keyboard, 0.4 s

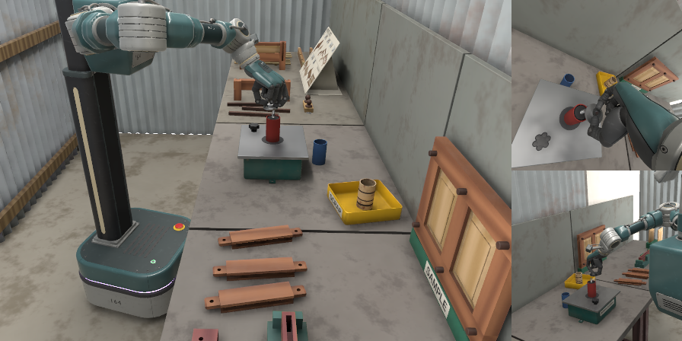R 47 440 1161, 1 100 0, 93 -1 -37, 7, tips 18 31 107, 19 61 108, 6 45 63, -10 42 56, -22 41 51. Base. Camera 634, 1 48 87, 100 -1 0

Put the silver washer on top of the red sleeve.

> d6 f9 w10 x7
